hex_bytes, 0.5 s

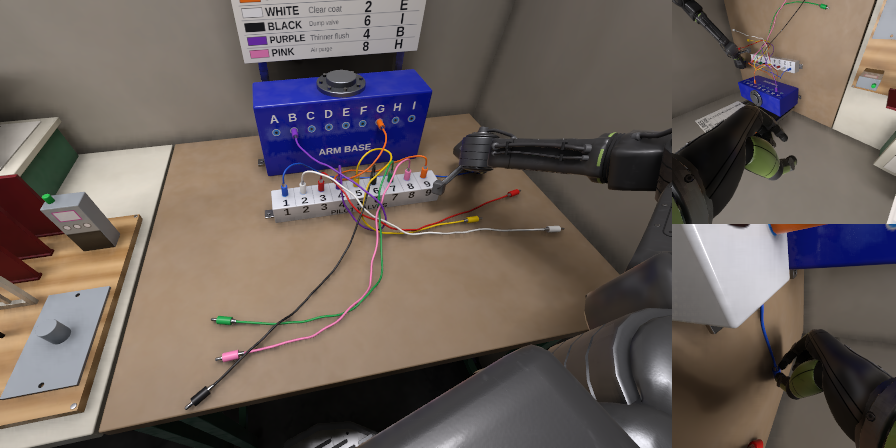R 364 487 614, 69 69 21, -30 1 95, 0, tips 14 38 122, 16 58 124, 6 44 73, -10 40 64, -21 39 58. L -418 22 399, -37 59 72, -84 -54 1, 14, tips 15 -26 124, 15 -68 126, 6 -43 74, -10 -40 66, -21 -39 60. Base. Head -26 49. Camera 505, 0 75 66, 100 0 0

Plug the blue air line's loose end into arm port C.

82680081B800800800FED8108078018007F08057FF8027F17F88087F17FC8067E78068017FD800800800DAC800800800800800800800800800800800800800800800800800800800800
